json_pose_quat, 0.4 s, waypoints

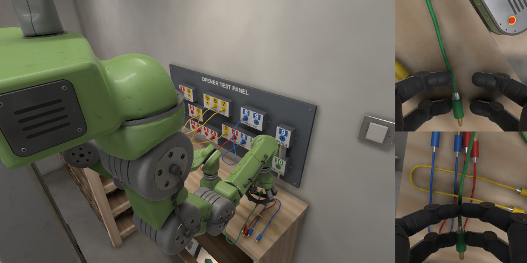R 533 -122 84, 0 0 -100, -35 94 0, 0, tips 18 -7 132, 18 6 132, -18 10 129, -18 -12 129. L 444 52 -2, 0 -1 -100, -78 62 -1, 21, tips 18 19 131, 18 -18 131, -18 -18 131, -18 18 130. Base. Camera -51 -495 805, 54 67 -51, 76 -65 -6
{"right": {"position": [0.533, -0.122, 0.084], "rotation": [0.001, 0.179, -0.984, 0.001], "gripper": 0.000, "thumb": [0.018, -0.007, 0.132], "index": [0.018, 0.006, 0.132], "middle": [-0.018, 0.010, 0.129], "ring": [-0.018, -0.012, 0.129]}, "left": {"position": [0.444, 0.052, -0.002], "rotation": [0.001, 0.435, -0.901, 0.003], "gripper": 0.021, "thumb": [0.018, 0.019, 0.131], "index": [0.018, -0.018, 0.131], "middle": [-0.018, -0.018, 0.131], "ring": [-0.018, 0.018, 0.130]}, "base": [0.000, 0.000, 0.000]}

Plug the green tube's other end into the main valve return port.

{"right": {"rotation": [0.001, 0.180, -0.984, 0.000], "thumb": [0.018, 0.004, 0.123], "index": [0.018, -0.012, 0.119], "middle": [-0.018, -0.004, 0.121], "ring": [-0.018, 0.002, 0.121]}, "left": {"position": [0.445, 0.051, -0.002], "rotation": [0.001, 0.454, -0.891, 0.003], "gripper": 0.017, "thumb": [0.018, 0.015, 0.131], "index": [0.018, -0.015, 0.131], "middle": [-0.018, -0.015, 0.131], "ring": [-0.018, 0.016, 0.130]}}
